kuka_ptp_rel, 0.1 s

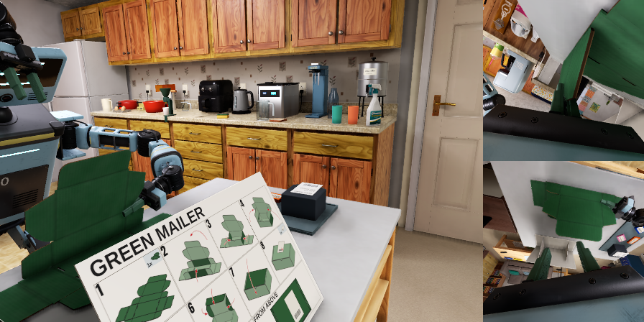R joints 163 15 -82 70 -83 103 32, 560 -78 437, 48 1 -88, -37 91 -19, 50. L joints 114 40 -97 71 -11 58 -80, 609 105 75, -4 -97 -25, 96 3 -29, 2. Torso joints 314. Base. Camera 1443 -475 469, -55 80 -25, 83 56 -3

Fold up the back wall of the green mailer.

R: PTP_REL {A1 -0.28, A2 -0.49, A3 -0.25, A4 -0.49, A5 0.47, A6 0.14, A7 6.14}
L: PTP_REL {A1 0.04, A2 -0.81, A3 -0.80, A4 -2.24, A5 0.88, A6 3.01, A7 3.82}
L: GRIP(0.0)
